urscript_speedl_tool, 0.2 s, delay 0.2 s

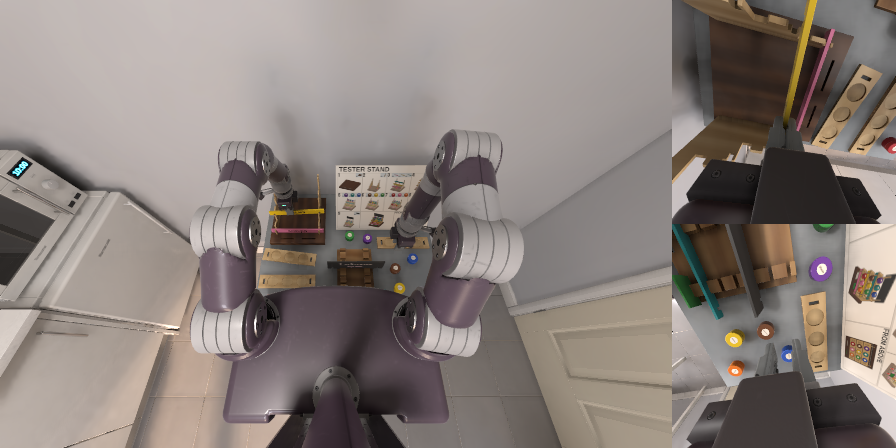R 233 772 354, 0 100 0, 1 0 100, 23. L -191 784 514, 0 100 -1, 4 -1 -100, 5. Base. Head 0 60. Camera 923, 0 87 50, 100 0 0

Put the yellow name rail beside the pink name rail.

speedl(in_tool([0.000, 0.000, 0.000, 0.00, 0.00, 0.00]), a=5) # right
rq_move(192) # right
speedl(in_tool([0.002, -0.002, 0.008, 0.00, 0.00, 0.00]), a=5) # left
rq_move(255) # left
set_base([0.000, 0.000, 0.00])
set_head([0.00, 0.00])
